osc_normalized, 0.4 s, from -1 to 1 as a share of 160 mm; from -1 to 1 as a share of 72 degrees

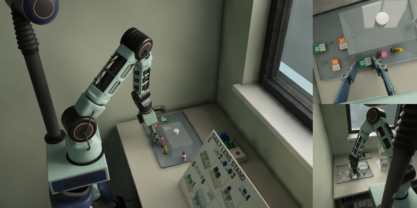R 376 225 31, 20 1 -98, 2 -100 0, 53. Base. Camera 63 -978 1110, 22 79 -58, 96 -29 -4

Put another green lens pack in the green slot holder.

[0.001, 0.002, -0.010, 0.000, 0.000, 0.000, 0.43, 0.000, 0.000, 0.000]
